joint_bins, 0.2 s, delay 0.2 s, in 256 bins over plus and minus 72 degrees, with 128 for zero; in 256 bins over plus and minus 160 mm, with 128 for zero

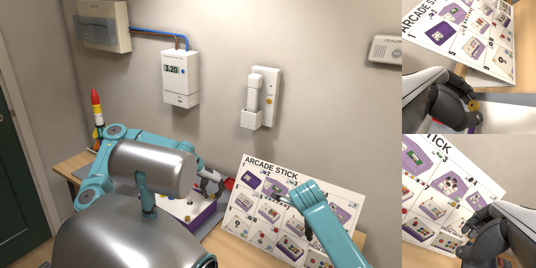R joints 152 80 -99 132 86 -97 64, 443 -344 203, 1 0 -100, 96 -26 1, 25, tips 15 27 124, 24 67 126, 6 67 125. L joints 126 40 -101 118 83 -54 37, 512 65 95, 0 1 -100, -69 72 1, 25, tips 16 -27 124, 24 -67 126, 7 -67 125. Torso joints 151. Base. Camera -229 -458 842, 70 54 -46, 61 -79 -1

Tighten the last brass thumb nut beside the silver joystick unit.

128 128 128 128 128 128 128 65 128 128 128 128 128 128 128 128 128 131 115 127 126 127 103 171 66 128 128 128 128 128 128 128 128 128 128 128 128 128
